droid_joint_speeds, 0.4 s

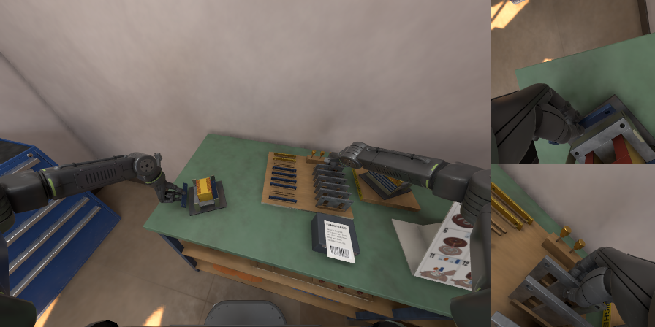R joints 85 53 -112 77 58 -37 58, 629 -373 920, 1 -1 -100, 98 -20 1, 0, tips 13 33 104, 20 46 106, 6 46 105, -8 34 53, -18 33 48. L joints 84 58 -110 92 101 -60 136, 500 252 908, 15 -76 -64, 28 -59 76, 1, tips 13 -32 105, 20 -43 106, 5 -47 105, -8 -36 47, -18 -35 43. Torso joints 792. Base. Head 0 46. Camera 136 0 1463, 69 0 -72, 0 -100 0

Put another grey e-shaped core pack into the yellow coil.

[0.12, 0.07, 0.03, 0.11, 0.08, -0.12, -0.09, 1.00, 0.000, 0.000, 0.000, -0.002, -0.004, -0.001, 0.000, 0.000, 0.000, 0.000, 0.000, -0.003, 0.002, 0.000, -0.006, 0.00, 0.00, 0.00, 0.00, 0.00, 0.00, 0.00, 1.00, 0.000, 0.000, 0.000, 0.000, 0.000, 0.000, 0.000, 0.000, 0.000, 0.000, 0.000, 0.000, 0.000, 0.000, 0.000, 0.000, 0.000, 0.000, 0.000, 0.00, 0.00]
